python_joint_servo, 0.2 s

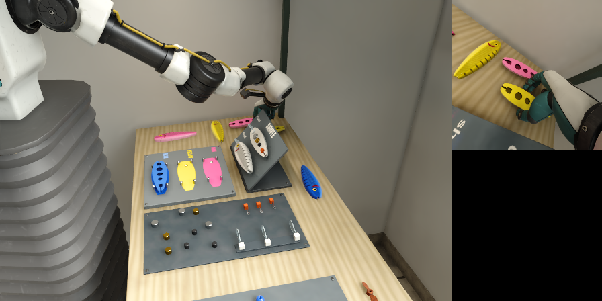R joints 12 51 52 82 -58 -54, 384 -599 13, -5 6 -100, 97 25 -4, 51, tips 15 14 124, 23 79 125, 6 81 125, -10 40 66, -22 39 60. Torso joints 430. Base. Camera -760 -577 646, 84 8 -53, 7 -100 -4
arm.servo_j([0.217, 0.899, 0.915, 1.435, -1.005, -0.950])
arm.gripper.move(0.051)
arm.move_thumb(0.015, 0.014, 0.124)
arm.move_index(0.023, 0.079, 0.125)
arm.move_middle(0.006, 0.081, 0.125)
arm.move_ring(-0.010, 0.040, 0.066)
arm.move_little(-0.022, 0.039, 0.060)
torso.move(0.430)
base.move(0.000, 0.000, 0.000)

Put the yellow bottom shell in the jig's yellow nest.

arm.servo_j([0.220, 0.897, 0.908, 1.429, -1.009, -0.950])
arm.gripper.move(0.043)
arm.move_thumb(0.015, 0.018, 0.124)
arm.move_index(0.023, 0.074, 0.125)
arm.move_middle(0.006, 0.077, 0.125)
arm.move_little(-0.021, 0.039, 0.060)
